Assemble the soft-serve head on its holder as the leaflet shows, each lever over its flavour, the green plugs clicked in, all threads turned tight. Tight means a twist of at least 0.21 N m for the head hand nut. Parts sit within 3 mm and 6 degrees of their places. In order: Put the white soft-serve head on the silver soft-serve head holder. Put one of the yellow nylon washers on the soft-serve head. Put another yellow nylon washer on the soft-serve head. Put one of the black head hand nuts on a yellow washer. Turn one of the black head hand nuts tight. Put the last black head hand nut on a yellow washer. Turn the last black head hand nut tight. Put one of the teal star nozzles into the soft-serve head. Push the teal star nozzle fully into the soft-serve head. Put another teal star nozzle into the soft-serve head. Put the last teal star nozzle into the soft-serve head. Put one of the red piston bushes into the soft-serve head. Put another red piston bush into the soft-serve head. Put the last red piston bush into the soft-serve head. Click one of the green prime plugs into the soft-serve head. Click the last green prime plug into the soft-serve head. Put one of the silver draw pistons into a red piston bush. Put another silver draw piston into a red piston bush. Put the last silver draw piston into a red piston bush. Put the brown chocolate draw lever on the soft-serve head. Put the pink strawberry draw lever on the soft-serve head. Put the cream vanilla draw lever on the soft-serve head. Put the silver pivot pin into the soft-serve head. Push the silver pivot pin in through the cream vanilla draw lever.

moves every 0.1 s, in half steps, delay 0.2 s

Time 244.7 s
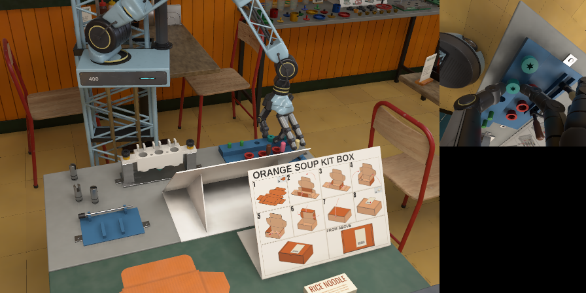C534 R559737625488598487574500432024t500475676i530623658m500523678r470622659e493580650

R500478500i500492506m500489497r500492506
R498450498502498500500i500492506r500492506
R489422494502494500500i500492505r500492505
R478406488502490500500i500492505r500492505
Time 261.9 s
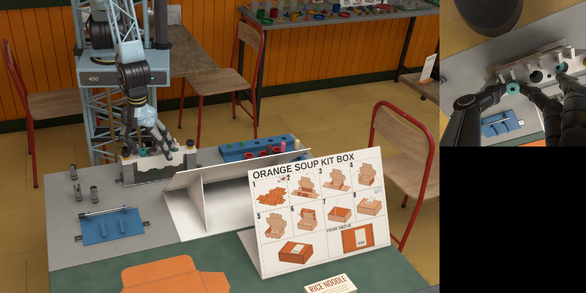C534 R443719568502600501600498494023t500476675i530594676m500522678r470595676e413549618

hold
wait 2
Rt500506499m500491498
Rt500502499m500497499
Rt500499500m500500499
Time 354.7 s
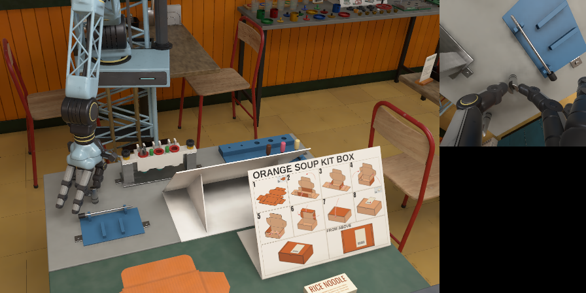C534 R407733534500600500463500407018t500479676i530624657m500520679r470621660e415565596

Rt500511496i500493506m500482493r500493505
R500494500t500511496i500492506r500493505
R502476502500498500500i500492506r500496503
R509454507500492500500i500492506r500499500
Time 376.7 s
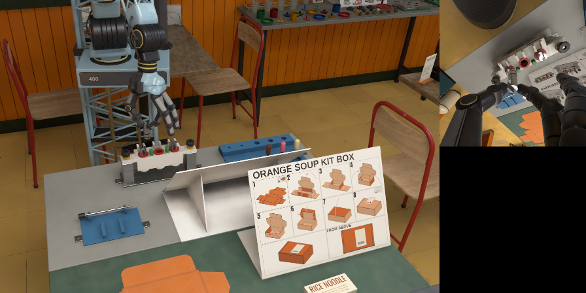C534 R450696571494598482597502474015t500479675i530595676m500517678r470596676e413538644

R527534506492508501500
R512534502494504501500
R502524500
R500512500
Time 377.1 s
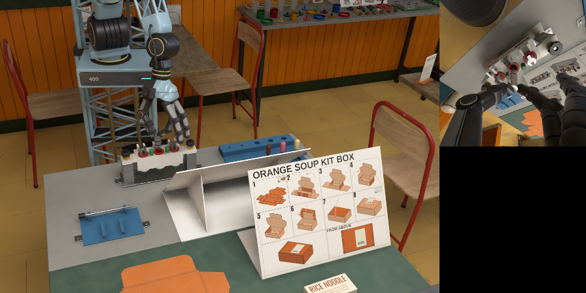C534 R456704572491597476594501467015t500479675i530595676m500517678r470596676e422540640

hold
hold
hold
hold
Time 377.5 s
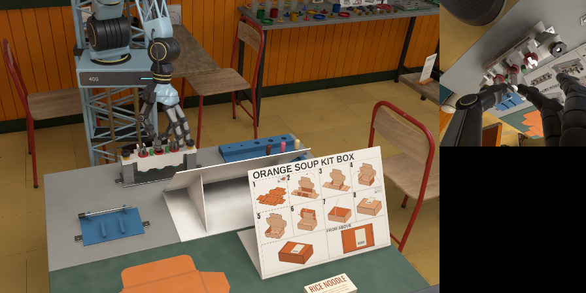C534 R456705572491596475595500467015t500479675i530595676m500517678r470596676e423541639

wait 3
R500500500502504498500
R500502498507512497500
R498504498509514497500
R500508498504508499500
R500510500
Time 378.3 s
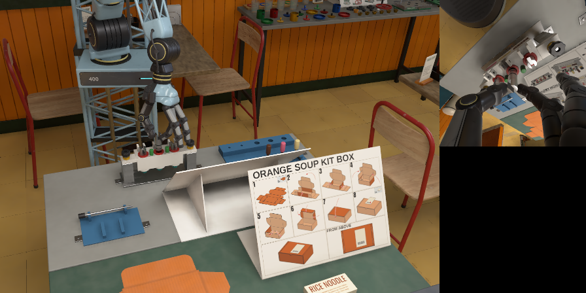C534 R456706572491597479593500462015t500479675i530595676m500517678r470596676e423542637

R500510500
R500510500
R500510500
R500510500
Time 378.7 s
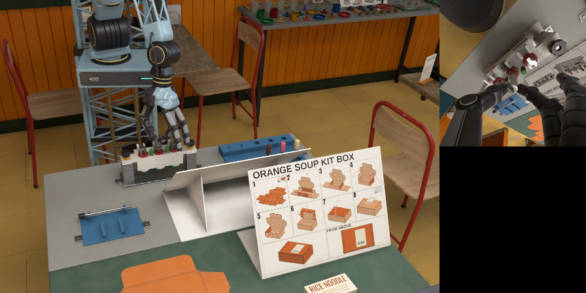C534 R456708572491598480592500460015t500479675i530595676m500517678r470596676e424543635

R500510500
R500510500
R500510500
R500510500
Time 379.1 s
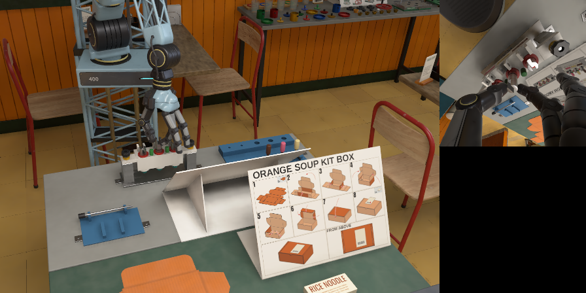C534 R456711572491598480592500460015t500479675i530595676m500517678r470596676e426544634

R500512500
R500512500
R498510500
R498508500
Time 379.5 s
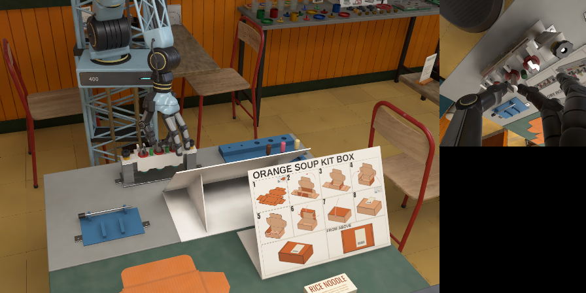C534 R456713572491598480592500460015t500479675i530595676m500517678r470596676e428545632

R500510502
R500512502
R500510500
R500506500
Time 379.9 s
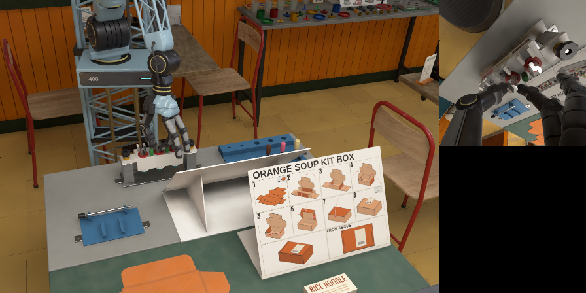C534 R456716572491598480592500460015t500479675i530595676m500517678r470596676e429546630

hold
hold
Rt500509497m500487495r500499500
Rt500503499m500495499
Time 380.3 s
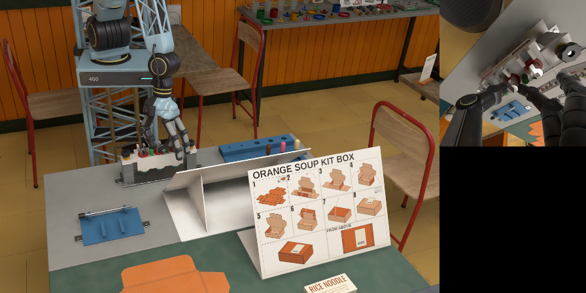C534 R456717572491598480592500460015t500479675i530595676m500517678r470595676e430546630

Rt500499500m500501500r500501500
Rr500501500
Rt500499500
Rt500499500m500500499
Rt500497500i500502499m500502500r500502499
Rt500495500m500504500
Rt500495500m500504500
Rt500495500m500502500
R500498500
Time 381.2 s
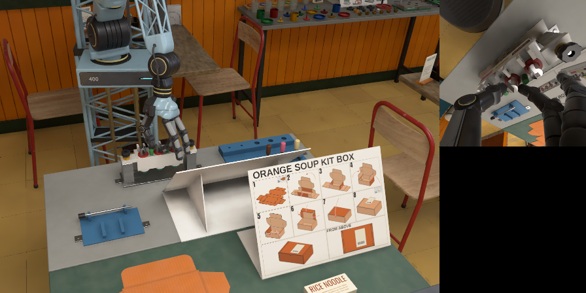C534 R456717572491598480592500460023t500475675i530596675m500522678r470597676e430546630

R500480500
R504456501500504500500i500528482m500501500r500527482
R519446505501514496500t500501500m500498500
R537452508501526494500t500504499i500519488m500493498r500517488
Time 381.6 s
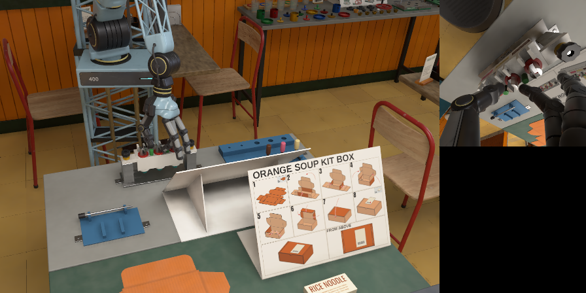C534 R456714572491597480592500460028t500471675i530597674m500523678r470598675e427544633

R549472510501532494500t500502500i500508494m500501500r500507494
R553492512501536492500r500503497
R553504512501536492500
R551506510501536492500
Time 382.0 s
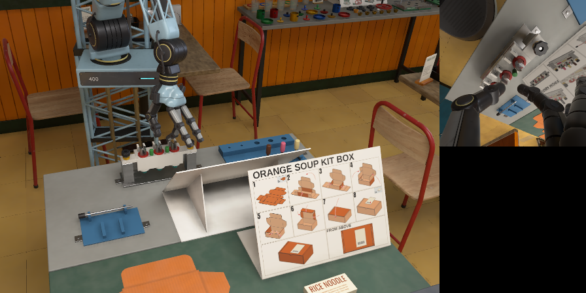C534 R465705574491598481582496443024t500473675i530624658m500521677r470623659e427543637

R551504510499536492500
R551506512499536492500
R553506512501534492500
R551506510501534492500
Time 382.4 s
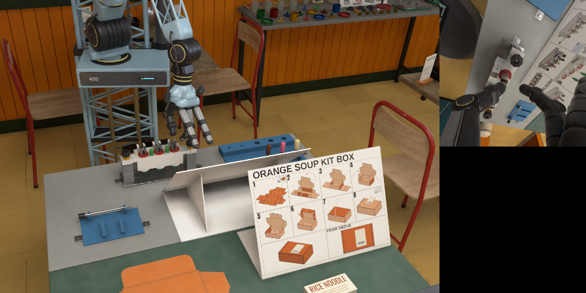C534 R476707577492598484563492423027t500473675i530625657m500524678r470624657e434545637

R551506510501536492500
R551506512501536494500
R553506510501536494500
R551506512501536494500
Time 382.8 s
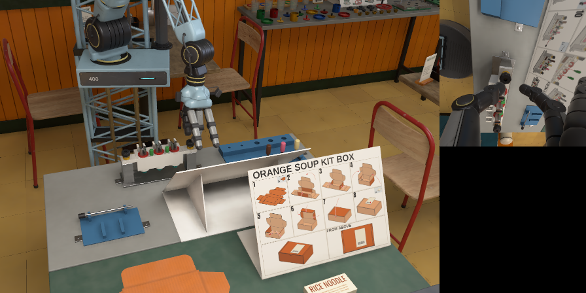C534 R487708579493599486539490409027t500473675i530625657m500524678r470624657e441547637

R551506510501534492500
R553506510501534492500
R551506512501536494500
R551506512501536496500
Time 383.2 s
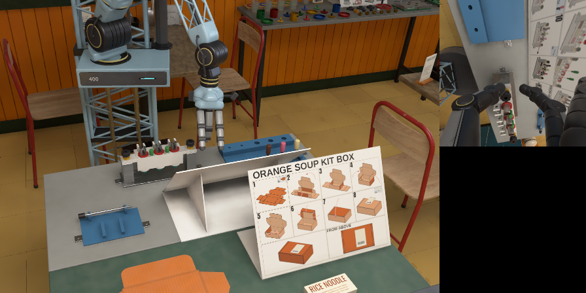C534 R499709581495599489513489401027t500473675i530625657m500524678r470624657e448550637

R553506512501536494500
R553506510501536494500
R551506510501536494500
R551506512501536494500
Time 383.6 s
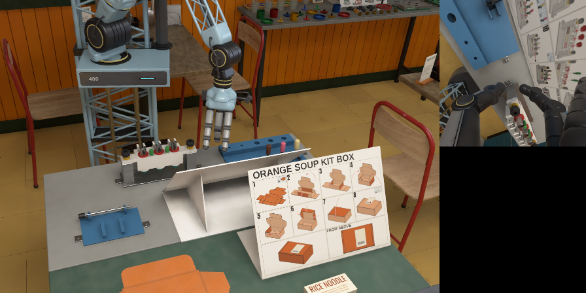C534 R510711584495599491485490402027t500473675i530625657m500524678r470624657e456554638

R551506510503536496500
R551506510503534496500
R551506510503534496500
R551506512501536496500
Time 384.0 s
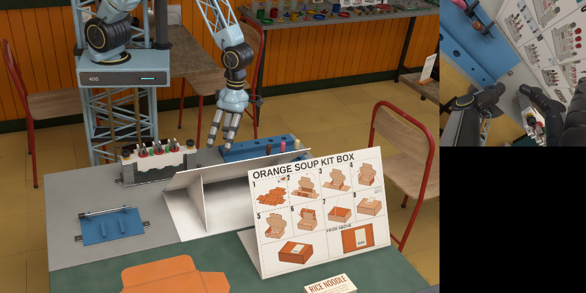C534 R521712586496600493458492409027t500473675i530625657m500524678r470624657e463558640

R551506512501536496500
R553506512503536496500
R553506510503536496500
R551506510503536496500
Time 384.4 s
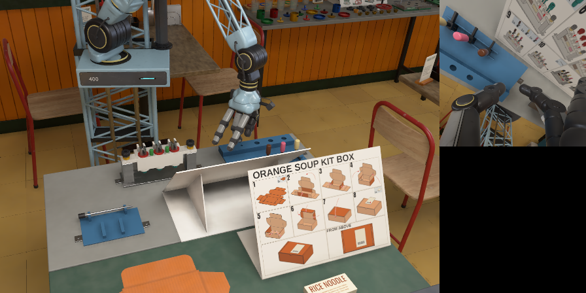C534 R532714589497600495435495424027t500473675i530625657m500524678r470624657e471562642

R551506512503536496500
R551506510503536496500
R551506510503536496500
R549508510502534498500
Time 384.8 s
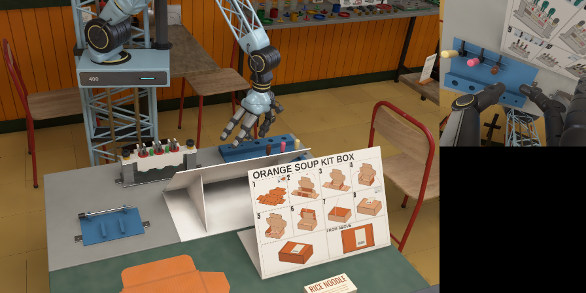C534 R544715592499600498417498445027t500473675i530625657m500524678r470624657e478567644

R535514507502524498500
R519522505500514498500
R508518501500506498500
R502510500
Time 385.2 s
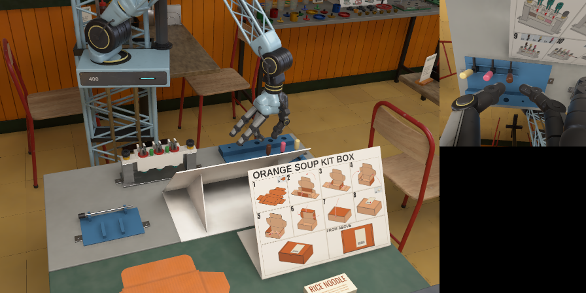C534 R553718594499600500407499464027t500473675i530625657m500524678r470624657e483572646

R498504500
hold
hold
R500500500
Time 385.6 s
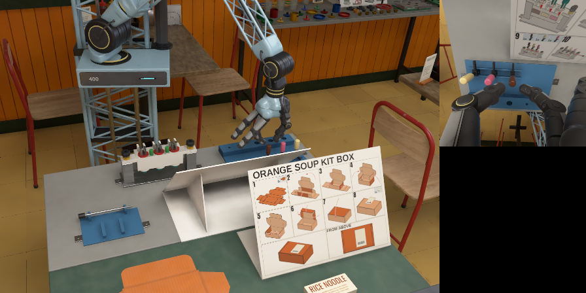C534 R553720594500600500406500465027t500473675i530625657m500524678r470624657e484573645

hold
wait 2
R500516502
R502532502
R502540502
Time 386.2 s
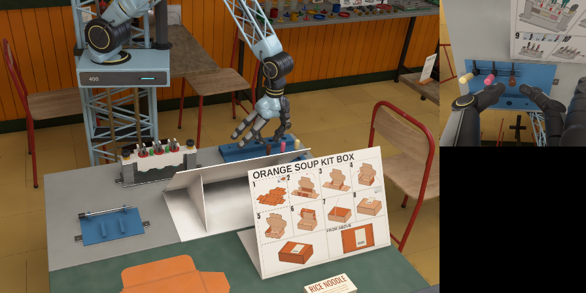C534 R553721594500600500406500465027t500473675i530625657m500524678r470624657e485573645

R500534500
R498520500
R500506500
hold
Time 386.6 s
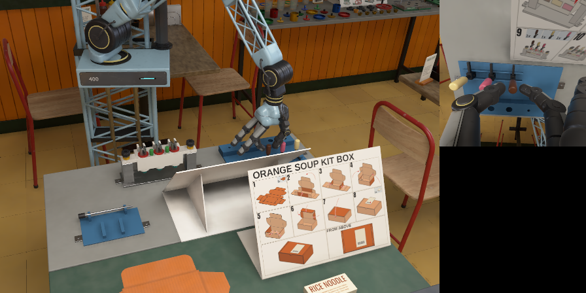C534 R554728594500600500406500465027t500473675i530625657m500524678r470624657e488577644

Rm500499500
Rt500504500m500496500
hold
Rm500496500
Rt500504500m500496500
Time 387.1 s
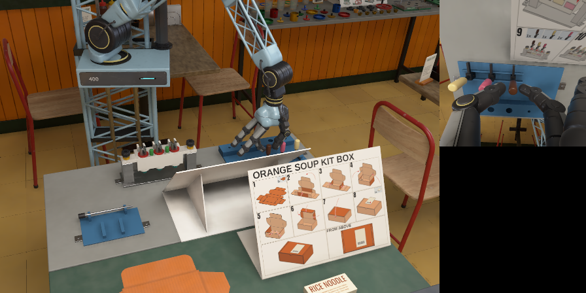C534 R554728594500600500406500465022t500475675i530625657m500521678r470624657e488577644

Rt500504501m500496501
Rm500496500
Rt500501500m500500501
Rt500503498i500499501m500494497r500499501
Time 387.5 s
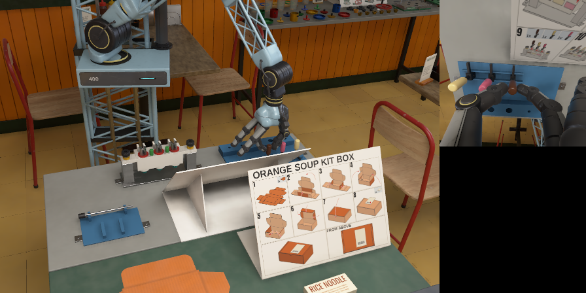C534 R554728594500600500406500465015t500479676i530625657m500518679r470624657e488577644

Rt500507497i500495504m500487495r500493506
R498496500t500510496i500491507m500482492
R498476500i500492506r500492506
R490454500t500511496i500492506r500492506
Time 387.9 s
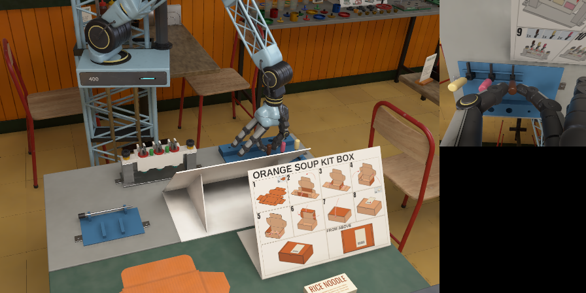C534 R554728594500600500406500465013t500480675i530620661m500516678r470620661e487577644

R460440498i500492505r500492506
R426442493i500492505r500492505
R405448487i500492505r500492505
R397456488500500502500i500492505r500492505
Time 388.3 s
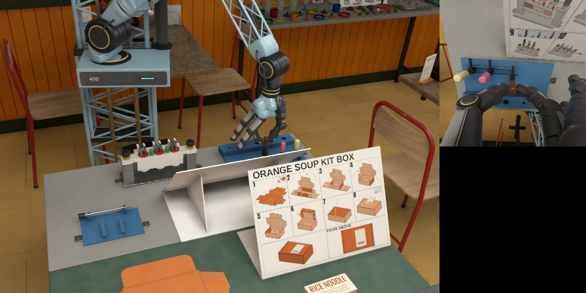C534 R546717593500600500406500465012t500480675i530610668m500516677r470610668e479568646

R396462490i500492505r500492505
R396462490i500492504r500492505
R395460488i500493504r500494503
R395460488499500504500
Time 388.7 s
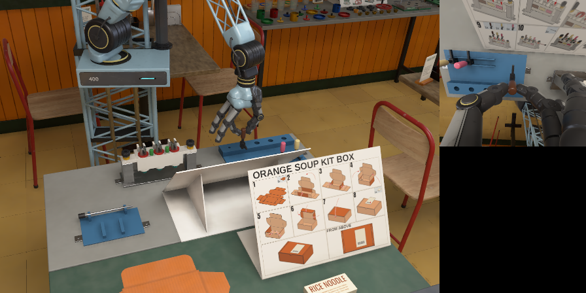C534 R523708591500600499406500465012t500480675i530601674m500516677r470601674e464556647

R397462488i500496502
R398462490r500498500
R397462488
R395462488501498504500
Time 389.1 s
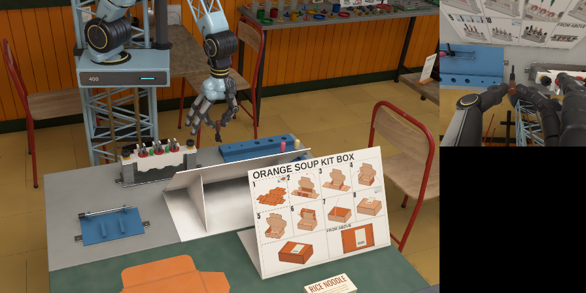C534 R501700588499600499406499465012t500480675i530595676m500516677r470596676e449546650

R396462490
R398466490
R403486489500500502500
R416510491
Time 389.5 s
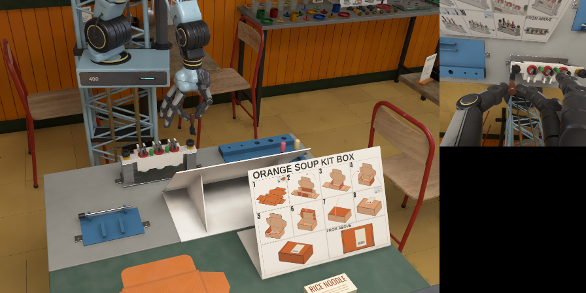C534 R479692586498600499407498464012t500480675i530594677m500516677r470595676e433540653

R451530492
R480534497
R496526499
R500514500
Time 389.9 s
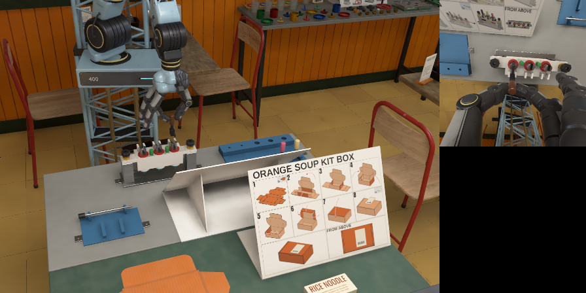C534 R467697584498600499407498464012t500480675i530594677m500516677r470595676e431539651

hold
hold
hold
hold
hold
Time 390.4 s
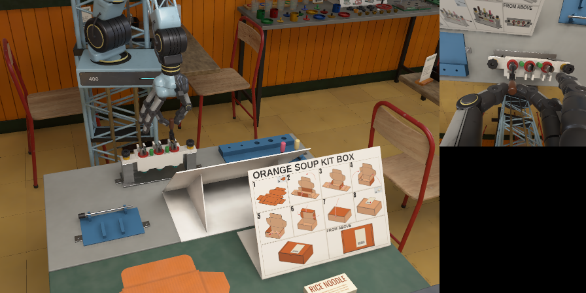C534 R467698584498600499407497464012t500480675i530594677m500516677r470595676e432540650

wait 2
R498500502498502500500
R497502504496504497500
R499504506496504497500
R499508504498502498500
R500512502
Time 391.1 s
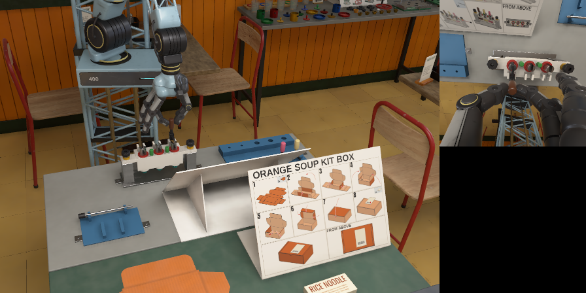C534 R466699585499600498406498466012t500480675i530594677m500516677r470595676e431540651

R498512500500502500500
R500510500500506500500
R500508500
R500510500
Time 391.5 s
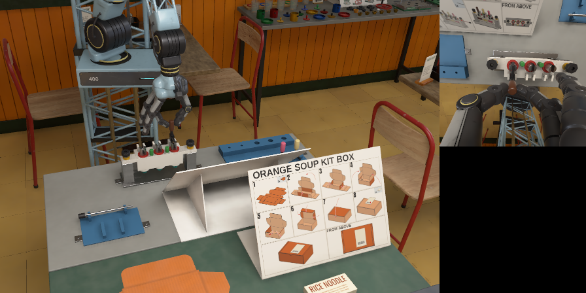C534 R466701585499600497405498468012t500480675i530594677m500516677r470595676e433540650

R500512500
R500512500
R500510500
R498510500
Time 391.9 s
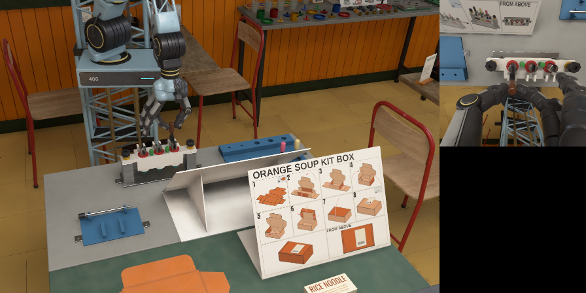C534 R467703585499600497405498469012t500480675i530594677m500516677r470595676e435541648

R500510500
R500508500
hold
R500500502
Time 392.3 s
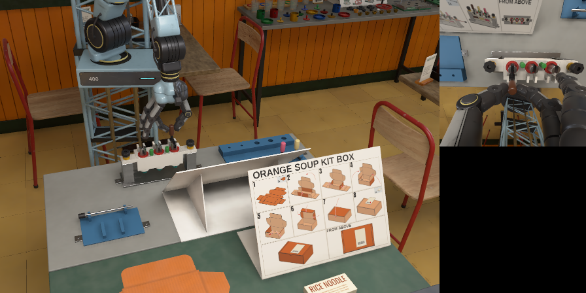C534 R467706585499600497405498469012t500480675i530594677m500516677r470595676e436542647

hold
R500500500
hold
hold
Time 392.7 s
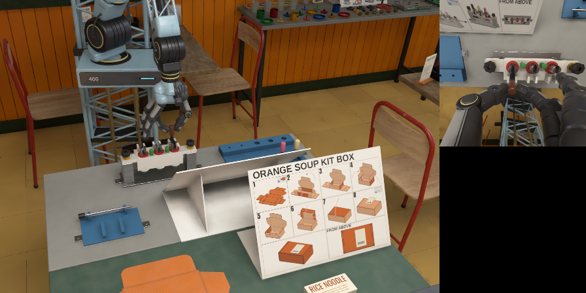C534 R466706585499600497405498469012t500480675i530594677m500516677r470595676e436542647

hold
Rt500507498m500489496
Rt500502499m500497499
Rt500499500m500501500
hold
Rt500499500
Rt500499500m500501500
Rt500496500m500503500
hold
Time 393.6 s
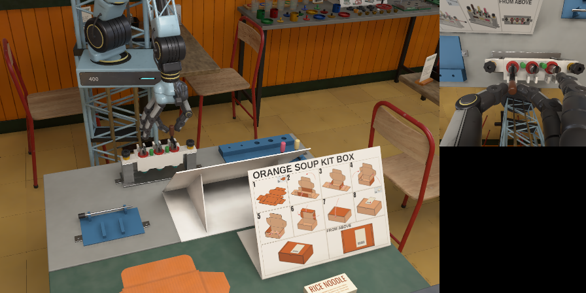C534 R467706585499600497405498469016t500478675i530594677m500518678r470595676e436542647

Ri500504498m500503500r500504498
Rt500499500i500516491m500503500r500516491
R500492500i500517491r500520489
R500472500i500516490r500517490
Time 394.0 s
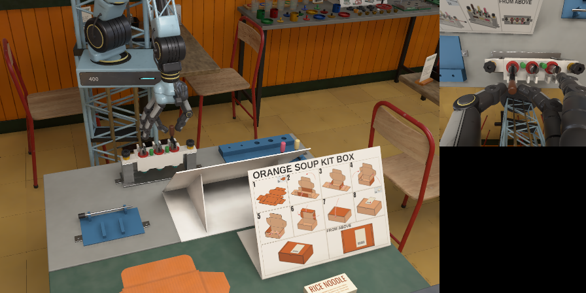C534 R466706585499600497405498469023t500475675i530599674m500521678r470600673e436542647

R508454501500496500500t500499500i500515489m500502500r500512491
R532450505500484500500i500513490r500510492
R556462507500472500500
R568486508502466502500r500505496
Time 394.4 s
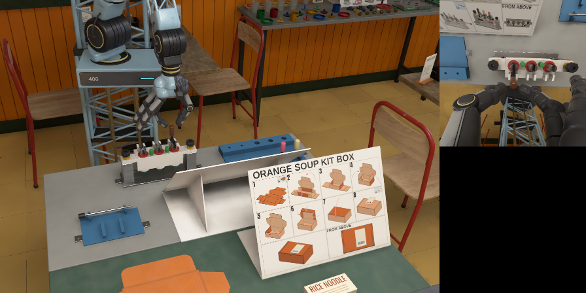C534 R469697585500600497407498464026t500475675i530620661m500524678r470620661e431539652

R569508509502464502500i500501499
R571516509502462500500
R571516509502462498500i500501499
R569514509500464498500
